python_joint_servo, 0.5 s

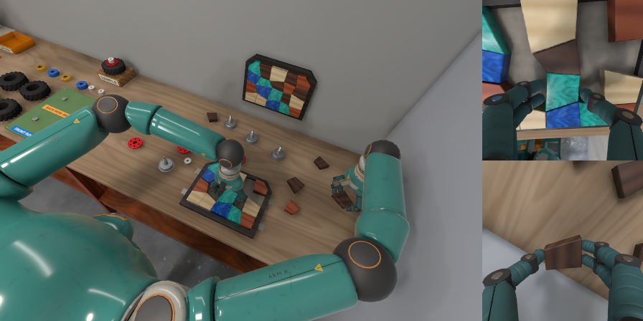R joints 113 82 -105 62 111 -82 -40, 552 -523 961, 0 -4 -100, 77 64 -2, 48, tips 0 -32 145, 12 32 147, -12 33 146. L joints 123 10 -87 71 -75 78 -12, 418 -177 915, 0 -1 -100, -11 -99 1, 49, tips 0 34 146, 12 -32 146, -12 -33 147. Torso joints 434. Base. Camera 98 -312 1610, 55 18 -81, 41 -91 7
right.servo_j([1.979, 1.436, -1.825, 1.086, 1.934, -1.424, -0.694])
right.gripper.move(0.048)
right.move_thumb(0.000, -0.032, 0.145)
right.move_index(0.012, 0.032, 0.147)
right.move_middle(-0.012, 0.033, 0.146)
left.servo_j([2.146, 0.172, -1.526, 1.238, -1.308, 1.370, -0.204])
left.gripper.move(0.049)
left.move_thumb(0.000, 0.034, 0.146)
left.move_index(0.012, -0.032, 0.146)
left.move_middle(-0.012, -0.033, 0.147)
torso.move(0.434)
base.move(0.000, 0.000, 0.000)

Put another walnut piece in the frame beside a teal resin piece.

right.servo_j([2.049, 1.424, -1.777, 1.451, 1.882, -1.434, -0.091])
right.gripper.move(0.033)
right.move_thumb(0.000, -0.021, 0.142)
right.move_index(0.012, 0.023, 0.145)
right.move_middle(-0.012, 0.025, 0.145)
left.servo_j([2.145, 0.342, -1.474, 1.314, -1.294, 1.451, -0.548])
left.gripper.move(0.055)
left.move_thumb(0.000, 0.036, 0.146)
left.move_index(0.012, -0.035, 0.146)
left.move_middle(-0.012, -0.035, 0.147)
torso.move(0.437)
